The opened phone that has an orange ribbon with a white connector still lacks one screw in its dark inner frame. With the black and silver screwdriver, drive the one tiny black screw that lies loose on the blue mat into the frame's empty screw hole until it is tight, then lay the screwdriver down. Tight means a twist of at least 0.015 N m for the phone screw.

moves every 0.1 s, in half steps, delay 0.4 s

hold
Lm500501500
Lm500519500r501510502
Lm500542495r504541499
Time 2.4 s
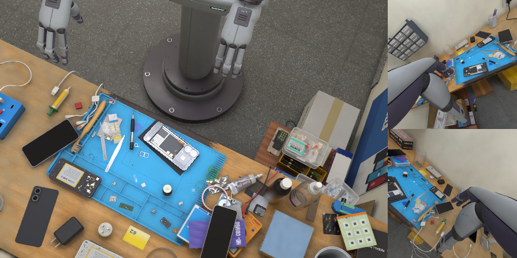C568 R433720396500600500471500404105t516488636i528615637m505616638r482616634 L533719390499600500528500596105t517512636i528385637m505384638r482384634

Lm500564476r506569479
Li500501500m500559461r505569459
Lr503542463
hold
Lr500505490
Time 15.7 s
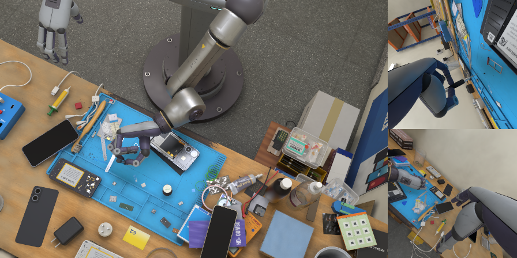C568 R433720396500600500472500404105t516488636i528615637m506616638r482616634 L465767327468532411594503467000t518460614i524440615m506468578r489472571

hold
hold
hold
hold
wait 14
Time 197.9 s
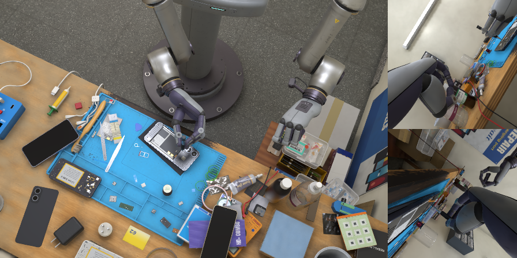C568 R508768345481509402598511482005t517540637i523562638m506561637r488558633 L578760339486570430564560547000t516457612i523444613m505468580r489472570

R502500499 Lt501496498i500503498m500501495r500500495
Lt501500501i500499501m500501495r500501496
Lt500503501i500497502m500500496r500501497
Lm500500501r500500501
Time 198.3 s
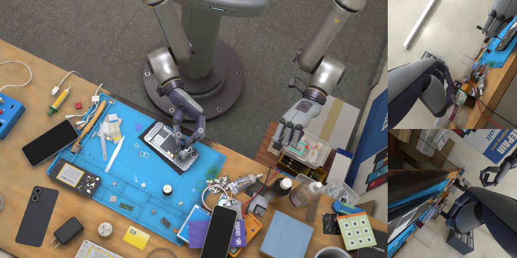C568 R508768345481509402598511482005t517540637i523562638m505561637r488558633 L578760339486570430564560547000t516456611i523446611m505467586r489471576

Lm500499504r500499504
Rt503533485r500498499 Lt501497499i500503498m500499507r500499506
R501500502 Lt501492497i499507496m500499504r500500503
Lt502490495i500508494m500500499r500500499
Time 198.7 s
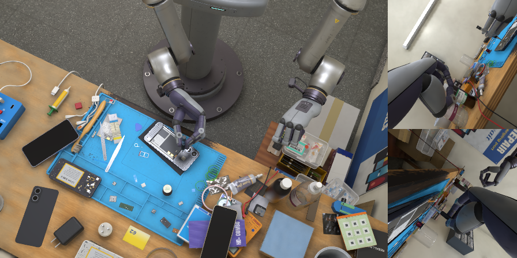C568 R508768345481509402598511482005t517540637i523562638m506561637r488558633 L578760339486570430564560547000t516456611i523445612m505468581r489472571

Lt501493496i499506496m500501495r500500495
Lt501498499i500502499m500501495r500501495
Lt500502501i500498501m500501495
Lm500500499r500500499
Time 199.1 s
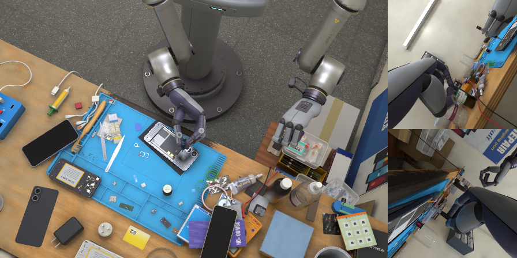C568 R509768345481509402598511482005t516540637i523562638m506561637r488558634 L578760339486570430564560547000t516456611i523446612m506467586r489471576

Lm500499503r500499503
Lt501500500m500499506r500499506
R500498500499500498500 Lt502496497i500504497m500499506
Lt502492495i500508494m500500501r500500501
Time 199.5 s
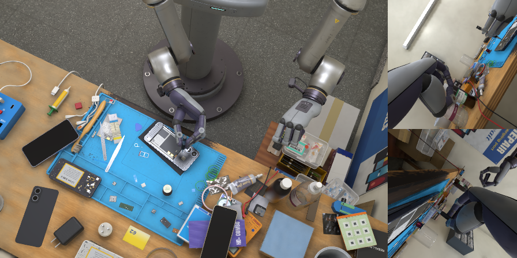C568 R509768345481509402598511482005t516540637i523562638m505561637r488558634 L578760339486570430564560547000t516457612i523445612m505468580r489472570

Lt501493496i499507495m500500496r500500496
Lt501498499i500502499m500501495
Lt500502501i500498502m500501495r500501496
Li500497502m500500498r500500499
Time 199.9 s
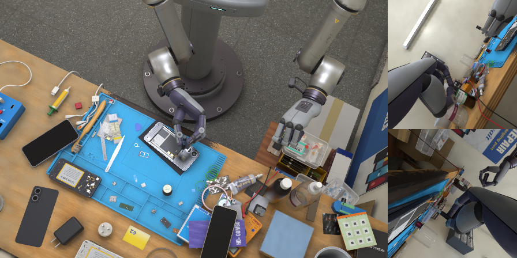C568 R509768345481509402598510482005t516540637i523562638m506561637r488558634 L578760339486570430564560547000t517456611i523445612m505467586r489471576

R500502500 Li500498501m500500503r500500502
R500502500501500497500 Li500500499m500499506r500500505
R498502501 Lt501495498i500505497m500499506r500500505
Lt501491495i499508494m500500501r500500501
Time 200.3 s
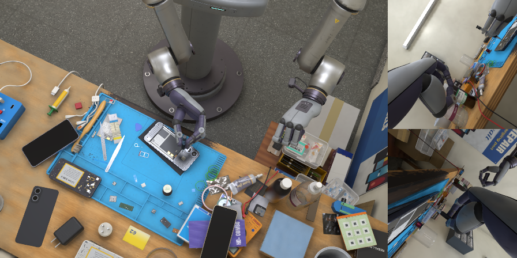C568 R509768345481509402598510482005t516540637i523562638m506561637r488558634 L578760339486570430564560547000t516457611i523445612m505468580r489472571

R500502500 Lm500500497r500500497
R500504500 Lt501495498i500504498m500501495r500500495
Lt501500500i500500501m500501495r500501496
Lt500502501i500498502m500501496r500501497
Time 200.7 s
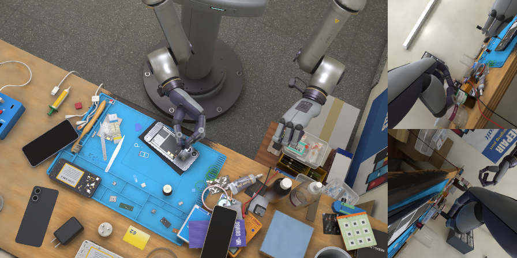C568 R508768345481510402598509482005t516540637i523562638m505561637r488558634 L578760339486570430564560547000t517457611i523446612m506467586r489472576

R501502502500500500500 Li500498501m500500501r500500501
Lt500501500m500499505r500499504
R500504500 Lt501499499i500501499m500499507r500499506
R498504501 Lt501495497i499505496m500499505
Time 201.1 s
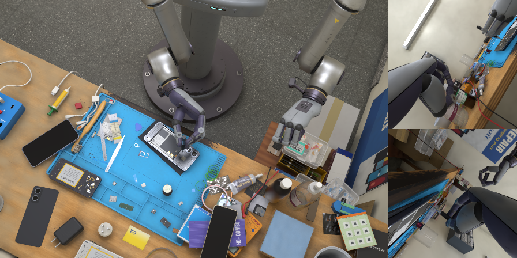C568 R508768345481510402598509482005t516540637i523562638m505561637r488559634 L578760339486570430564560547000t516456611i523446612m506468581r489472571

R499506503497500499500 Lt502491495i500508494m500499500r500500501
R499508503 Lt501493496i499506495m500501496r500500496
R499510503 Lt501498499i500501499m500501495r500500495
R500512504500502500500 Lt500502501i500497502m500501495r500501496
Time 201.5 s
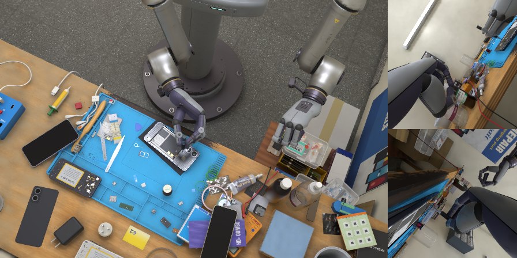C568 R509768345481509402598508482005t516540637i523562638m505561637r488559634 L578760339486570430564560547000t516457612i523445613m505468585r489472575

R502512504500504500500 Lt500503501m500500498r500500499
R504512503501508502500 Lm500499503r500500502
R503512501503514501500 Lt501498499i500502498m500499506r500499505
R501512502503512501500 Lt502493497i500506496m500499504r500500504
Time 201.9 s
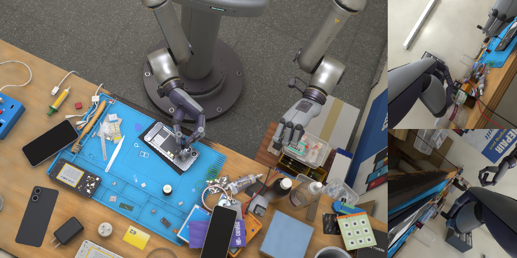C568 R508769346481507402598507481005t516540637i523562638m506561637r488559634 L578760339486570430564560547000t516456611i523446611m505468582r489472572

R502512504503506501500 Lt502491495i500508494m500500499r500500499
R499512503 Lt501493497i499506496m500501495r500500496
Lt501498499i500502499m500501495r500501495
Lt500502501i500498502m500501495
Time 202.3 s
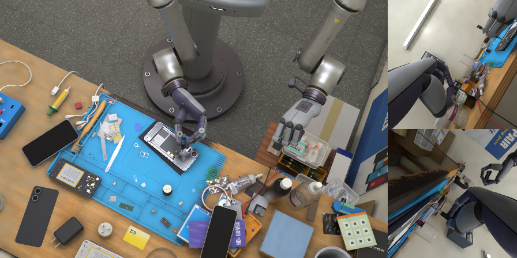C568 R509769346474507404596507474005t515539637i523561638m505561637r488559634 L578760339486570430564560547000t516457611i523445612m505467584r489471574

R499506503 Lm500500499r500500499
R500502500504500500500t506533485r500497499 Lt500502501i500498501m500499504r500499503
R499496498505496502500 Lt501500500i500500499m500499507r500499506
R499492498505492502500 Lt501495498i500504497m500499506
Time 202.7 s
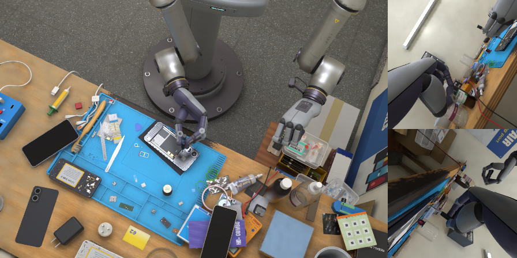C568 R509769346472507404596508473005t515540637i523561638m506561637r488559634 L578760339486570430564560547000t516456611i523446612m505468580r489472571

R499492498503486501500 Lt501491495i499508494m500500501r500500501
R499494498501478502500 Lt501492496i499507496m500501496r500500496
R497498499500480500500 Lt501498499i500502499m500501495
R496500500500488500500 Lt500502501i500498502m500501495r500501496
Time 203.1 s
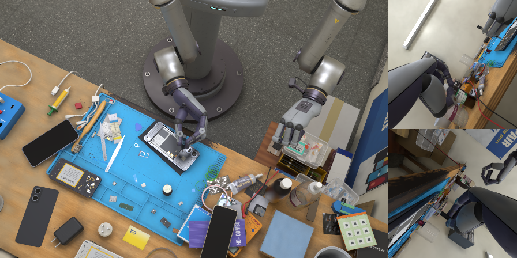C568 R509768346474509404596509475005t516540637i523561638m506561637r488559634 L578760339486570430564560547000t517458612i524444613m506468584r489471574

Li500498501m500500499r500500499
R497502499499500498500 Lm500499503r500500502
Lt501500499i500500499m500499506r500500505
R500502500 Lt501495497i500504497m500499506r500500505
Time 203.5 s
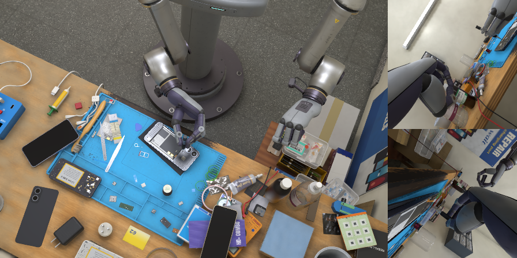C568 R509768346487510401599510488005t516540637i523562638m505561637r488559634 L578760339486570430564561547000t516456611i523446612m506468581r489471572

Lt502491495i500508494m500500501r500500501
Lt501493496i499507495m500500496r500500496
Lt501498499i500502499m500501495
R500500500499500498500 Lt500502501i500498502m500501495r500501496
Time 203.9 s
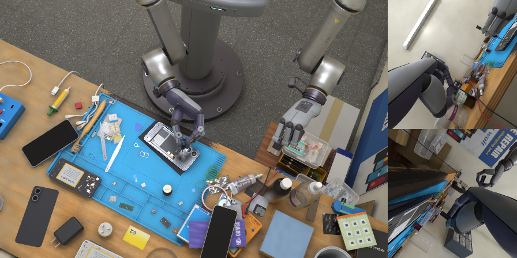C568 R508768345487510401599509488005t516540637i523561638m506561637r488559634 L578760339486570430564560547000t517458612i524444612m506468584r489472574

R500500500498500496500 Lm500500498r500500499
Li500498501m500499503r500499503
Li500500499m500499506r500499505
Lt501496498i500504497m500499506r500500505
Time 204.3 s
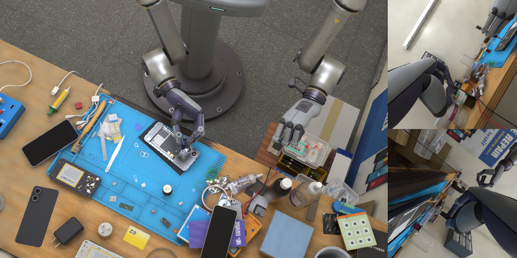C568 R509768346487509401599509488005t516540637i523561638m505561637r488559634 L578760339486570430564560547000t516456611i523446611m506468581r489472572

Lt502491495i500508494m500500501r500500501
Lm500501497r500500497
Lt501496498i500503498m500501495r500500495
Lt501500500i500499500m500501495
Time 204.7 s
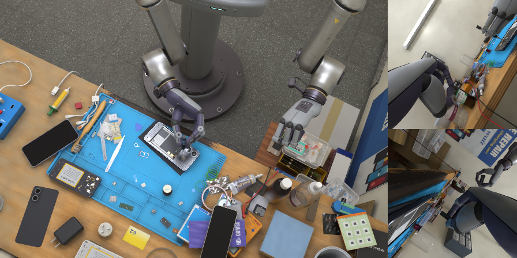C568 R509768346488509401599507488005t516540637i523561638m505561637r488559634 L578760339486570430564560547000t516458612i524444612m506467584r489471574

Lt500502501i500498502m500500496r500501497
Lt500502501i500498501m500500501r500500501
R500502500 Lm500499505r500500504
Lt501498498i500502498m500499507r500499506
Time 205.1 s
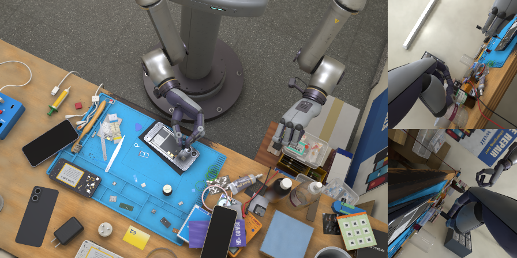C568 R509768346488509401599507488005t516540637i523561638m505561637r488559634 L578760339486570430564560547000t516456611i523446611m505468582r489472572

Lt501493496i499506496m500499504r500500504
Lt501491495i499508494m500500499r500500499
Lt501495498i500504498m500501495r500500495
Lt501500500i500500501m500501495r500500495
R497498499 Lt500502501i500498502m500501495
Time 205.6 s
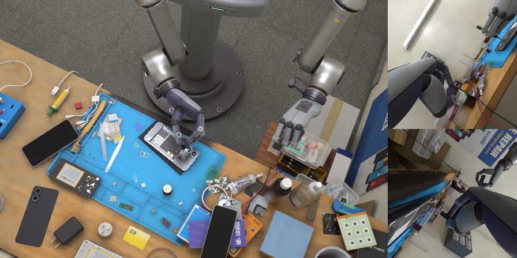C568 R509768346488509401599507488005t516540637i523561638m505561637r488559634 L578760339486570430564560547000t516458612i524444612m506468584r489472574

Lt500502501i500498501m500500501r500500501
Lm500499504r500500504
Lt501500500m500499507r500500506
Lt501495497i500504497
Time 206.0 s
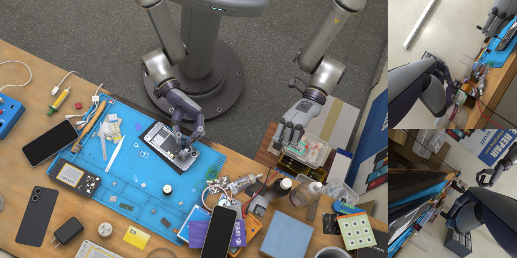C568 R509768346488509401599507488005t516540637i523561638m506561637r488559634 L578760339486570430564560547000t516456611i523446612m505468582r489472572

Lt502491495i500508494m500500501r500499500
R502500499 Lm500500496r500500496
Lt501495498i500504498m500501495r500500495
Lt501500500i500500501m500501495r500501496
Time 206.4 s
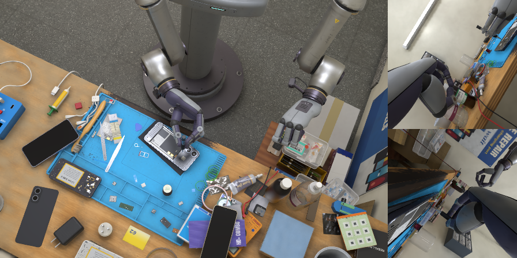C568 R508768345488509401599507488005t516540637i523561638m505561637r488559634 L578760339486570430564560547000t516458612i524444613m506468584r489472575

R500502500 Lt500502501i500498502m500501495r500501497
Li500498501m500500501r500500501
R500502500 Lm500499505r500499504
Li500501499m500499507r500499506
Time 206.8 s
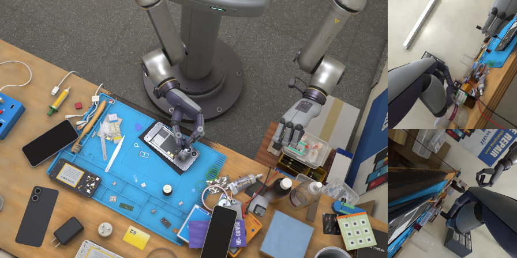C568 R508768345488509401599507488005t516540637i523561638m505561637r488559634 L578760339486570430564560547000t517456611i523446611m505468583r489472573

R500502500 Lt501495498i500504497m500499505
Lt501491495i499508494m500499500r500500501
Lt501492495i499506495m500501496r500500495
Lt501498499i500502499m500501495
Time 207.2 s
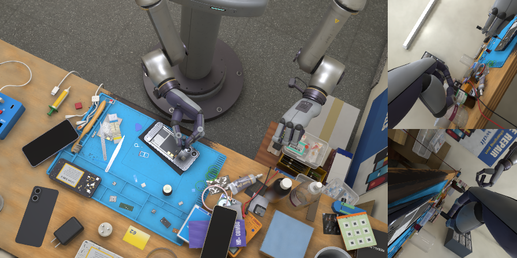C568 R508768345488509401599507488005t516540637i523561638m506561637r488559634 L578760339486570430564560547000t516458612i524444613m506468582r489472572

R501504502 Lt500503501i500498502m500501495r500501496
Lm500500498r500500499
R501508502 Li500498501m500499502r500500502
R501510502 Lt501499500i500500499m500499506r500500505
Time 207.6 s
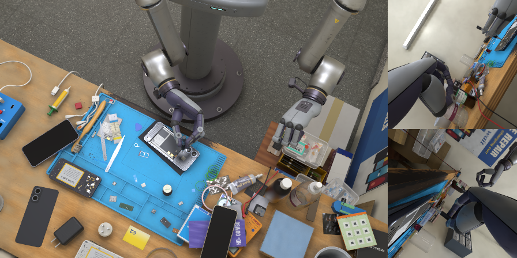C568 R508768345488509401599507488005t516540637i523561638m505561637r488559634 L578760339486570430564560547000t516456611i523446611m505467585r489471575

R501510502 Lt502495498i500504497r500500505
R500512504 Lt502491495i500508494m500500501r500500501
Lm500501495r500500496
Lt501497499i500502499r500500495
